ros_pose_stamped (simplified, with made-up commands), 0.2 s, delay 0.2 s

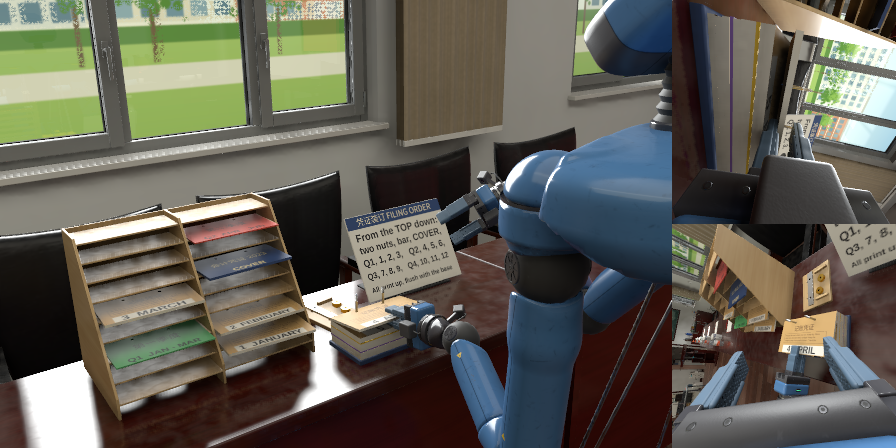R 589 -87 1031, 49 70 -51, 25 -68 -69, 94. L 606 72 848, 99 -1 -12, 12 -1 99, 17. Base. Camera -483 953 1509, 79 -53 -30, -57 -82 -3
right_pose: {position: {x: 0.5889, y: -0.0867, z: 1.0314}, orientation: {x: -0.870, y: -0.012, z: -0.287, w: 0.401}}
right_gripper: {position: 0.0940}
left_pose: {position: {x: 0.6065, y: 0.0716, z: 0.8485}, orientation: {x: 0.535, y: 0.525, z: 0.466, w: 0.470}}
left_gripper: {position: 0.0174}
base: {forward: 0.0000, left: 0.0000, turn_left: 0.000}

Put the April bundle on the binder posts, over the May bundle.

right_pose: {position: {x: 0.5888, y: -0.0866, z: 1.0314}, orientation: {x: -0.870, y: -0.012, z: -0.287, w: 0.401}}
left_pose: {position: {x: 0.5915, y: 0.0721, z: 0.8480}, orientation: {x: 0.535, y: 0.524, z: 0.467, w: 0.470}}
left_gripper: {position: 0.0173}
base: {forward: 0.0000, left: -0.0001, turn_left: 0.000}
